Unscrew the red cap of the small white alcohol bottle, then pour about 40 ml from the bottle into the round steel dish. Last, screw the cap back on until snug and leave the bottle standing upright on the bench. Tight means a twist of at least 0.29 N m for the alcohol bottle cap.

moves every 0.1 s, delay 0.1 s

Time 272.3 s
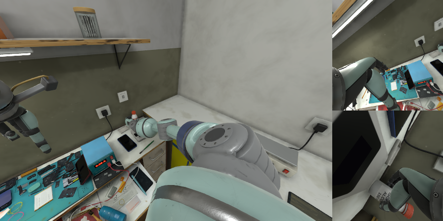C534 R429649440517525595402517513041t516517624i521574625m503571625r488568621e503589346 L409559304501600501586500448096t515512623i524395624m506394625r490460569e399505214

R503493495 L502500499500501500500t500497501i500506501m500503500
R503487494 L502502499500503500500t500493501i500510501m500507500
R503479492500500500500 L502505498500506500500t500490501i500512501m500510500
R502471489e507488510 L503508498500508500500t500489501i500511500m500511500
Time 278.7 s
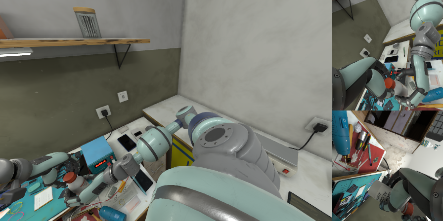C534 R413620300408526530474517405040t516516624i521573625m504571625r488569622e527579356 L412602301500600500488500401029t515476624i524431625m506432626r490460566e385539198

L501500499500494500500t500496500i500504500e501498504
L502499499500487501500t500499500i499500500m500502499
L503501499500478501500t501489498i499504499m500508498r500500498
L502498499500471501500t503480494i498509497m499513495r500500497e502510511
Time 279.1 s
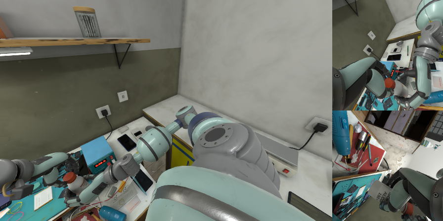C534 R413619300408526530474517405040t516516624i521573625m504571625r488569622e527579356 L412602301500600500502500400027t514474624i524433625m507432626r490460566e385537199

L502499499500462500500t504476492i498511497m499514495
L502499499500456500500t504475491i498512496m499515494r500500497
L502500500500452501500t503474491i498513496m500515494r500500497
L502499500500451501500i498514496m500516494
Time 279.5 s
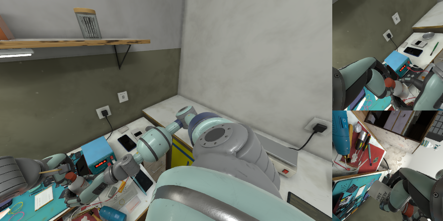C534 R413620300408526530474517405040t515516624i521573625m504571625r488569622e527580356 L413603301500600500556499417023t516472624i523434625m506434625r490460562e387540206

L502499500500450501500t502474490r500500497
L502499500500451501500t502473490
L502499500500451501500r500499497e522503540
Re492500500 L501499499500450501500e525491538
